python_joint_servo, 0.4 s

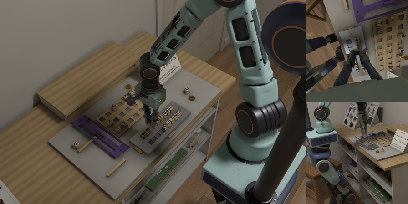R joints 25 29 41 129 -35 32 -49, 392 68 112, 1 1 -100, 100 2 1, 15. Torso joints 392. Base. Camera -126 626 1095, 44 -49 -76, -76 -65 -2
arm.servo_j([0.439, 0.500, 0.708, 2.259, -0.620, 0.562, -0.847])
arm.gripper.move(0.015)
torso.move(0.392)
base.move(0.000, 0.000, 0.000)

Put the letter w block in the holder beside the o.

arm.servo_j([0.483, 0.467, 0.670, 2.355, -0.645, 0.489, -0.849])
arm.gripper.move(0.008)
